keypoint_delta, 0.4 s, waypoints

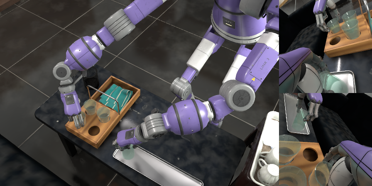R -263 964 620, 0 100 0, 27 0 -96, 62, tips 15 8 124, 24 85 125, 7 85 126, -10 40 65. L -48 972 491, 0 100 1, 100 0 -5, 38, tips 15 -20 124, 24 -73 126, 6 -74 125, -10 -41 59. Base. Camera 1485, 0 79 62, 100 0 0

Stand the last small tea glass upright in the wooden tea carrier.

R498496500499500503501500495t500500500i500500500m500500500r500500501 L500496500485500501515500499t501483496i499508498m500509498r500498496 B500500500
